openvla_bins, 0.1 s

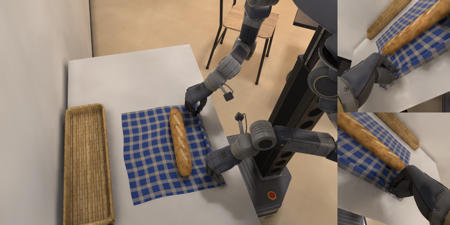R 105 -3 1121, 1 62 79, -98 15 -11, 0, tips 14 35 125, 21 49 125, 4 49 126, -12 48 122, -28 52 109. L 159 196 968, 0 61 79, 98 -15 11, 0, tips 15 -38 125, 22 -51 126, 4 -48 125, -12 -47 122, -28 -49 110. Base. Camera 904, 0 -61 -79

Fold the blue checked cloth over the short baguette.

127 126 126 128 128 128 0 128 134 127 127 126 127 128 126 127 128 128 128 128 128 128 127 127 126 128 128 128 0 128 128 128 128 128 128 128 128 128 128 128 128 128 128 128 128 128 128
